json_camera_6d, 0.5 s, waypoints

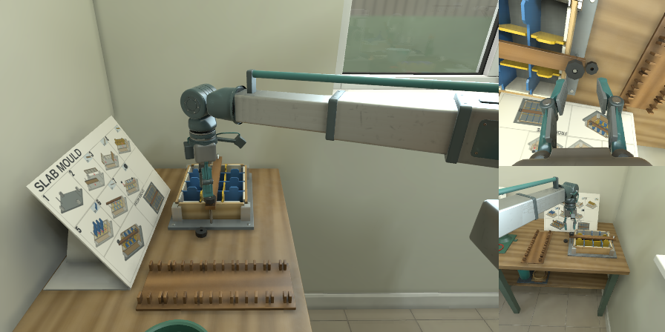R -113 54 842, -1 89 45, 28 43 -86, 42. Base. Camera 567, 1 -89 -45
{"arm": {"position": [-0.113, 0.054, 0.842], "rotation": [0.961, -0.120, 0.249, 0.277, 0.434, -0.858], "gripper": 0.042}, "base": [0.000, 0.000, 0.000]}

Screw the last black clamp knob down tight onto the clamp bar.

{"arm": {"position": [-0.123, 0.065, 0.825], "rotation": [0.487, -0.393, 0.780, 0.874, 0.224, -0.432], "gripper": 0.042}, "base": [0.000, 0.000, 0.000]}
